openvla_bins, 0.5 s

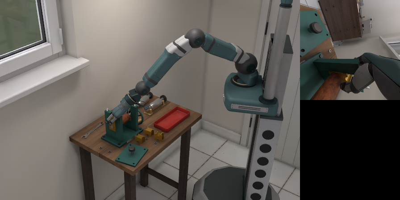R -192 104 2011, -47 51 72, -61 41 -68, 42, tips 15 18 125, 24 75 126, 7 76 125. Base. Camera 1266, 0 -85 -52

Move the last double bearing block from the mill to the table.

128 128 128 128 128 128 68 128 134 128 128 119 128 128 121 128 128 128 128
